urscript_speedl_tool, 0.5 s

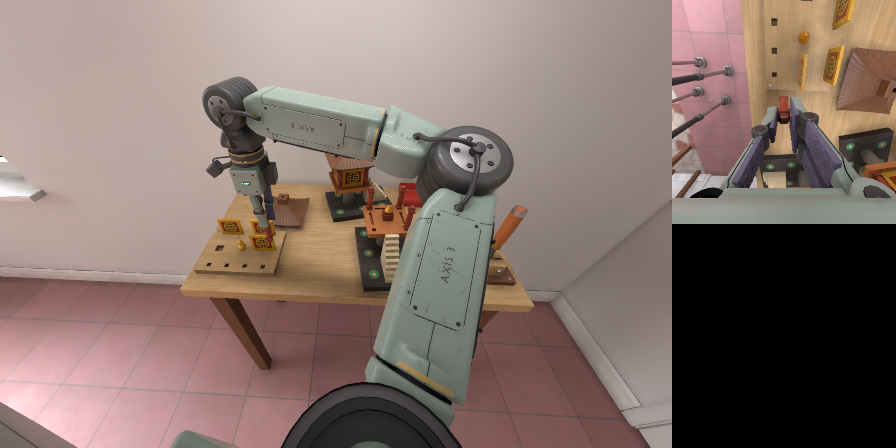R -168 368 416, -1 100 0, 2 0 100, 15. Base. Camera 547, 0 68 73, 100 0 0

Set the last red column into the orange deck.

speedl(in_tool([-0.253, 0.023, -0.061, 0.00, 0.00, -0.04]), a=5)
rq_move(230)
set_base([0.000, 0.000, 0.000])
